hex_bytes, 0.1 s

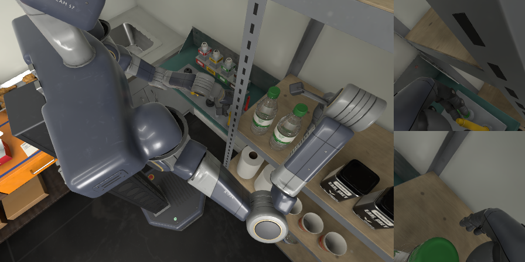R 314 514 309, 0 100 0, 58 0 81, 96, tips 15 -12 123, 21 106 124, 4 106 125, -13 107 122, -28 104 102. L 99 722 487, 0 100 0, -96 0 -29, 20, tips 15 -29 125, 24 -63 126, 6 -63 126, -10 -40 67, -22 -39 60. Base. Camera 1744, -6 87 49, 100 7 0

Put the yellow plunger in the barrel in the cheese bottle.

800800800800800800000800800800800800800800800800800800800800800800800800800800800800E488017EC80080081A80080081A800800800800800800800800800800
